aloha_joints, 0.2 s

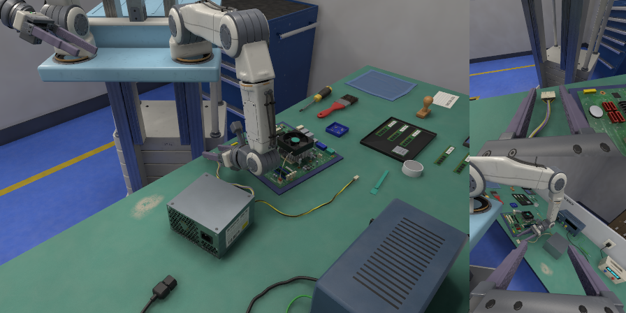R joints 14 -2 144 71 72 22, 548 -28 1214, 18 88 -44, 95 -4 30, 80. L joints 29 73 93 9 79 2, 483 254 880, -71 -56 -42, -62 78 0, 45. Torso joints 797. Camera 1315 335 1491, -80 -2 -60, -2 100 -1
[0.501, 1.283, 1.619, 0.156, 1.376, 0.043, 0.56, 0.246, -0.043, 2.506, 1.236, 1.249, 0.382, 1.00, 0.797]

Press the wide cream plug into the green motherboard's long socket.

[0.502, 1.321, 1.596, 0.158, 1.361, 0.041, 0.56, 0.246, -0.043, 2.506, 1.236, 1.249, 0.382, 1.00, 0.797]
